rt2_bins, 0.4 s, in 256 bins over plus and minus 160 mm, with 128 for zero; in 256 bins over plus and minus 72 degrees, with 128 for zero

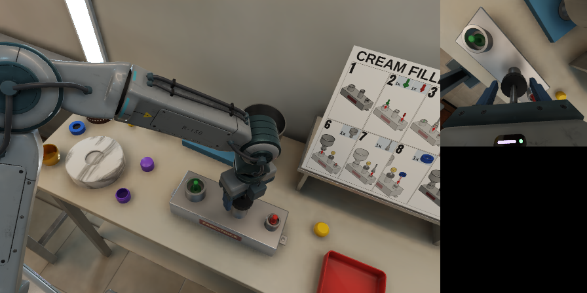R 535 -157 134, 0 1 -100, 87 -50 -1, 68. Camera 219 -242 765, 53 26 -81, 51 -86 6

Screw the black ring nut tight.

0 128 128 128 128 128 215 96
